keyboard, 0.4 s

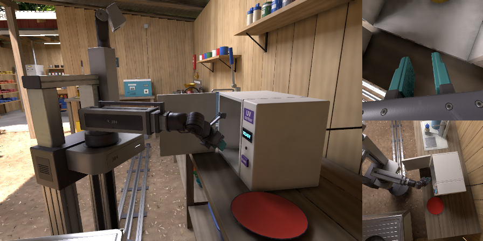R 157 309 839, 59 66 46, 61 0 -80, 29. Base. Camera 423, -1 23 97, 100 2 0

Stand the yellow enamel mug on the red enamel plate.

> d49 r2 w33 e7 l1
